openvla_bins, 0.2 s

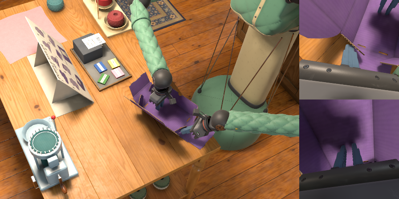R 47 32 1985, -5 59 80, -63 61 -48, 16. L 156 144 1865, -71 27 65, 44 -55 71, 0. Base. Camera 1641, 6 -58 -81

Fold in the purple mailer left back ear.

128 128 128 128 128 128 37 115 113 134 122 118 127 0 128 128 128
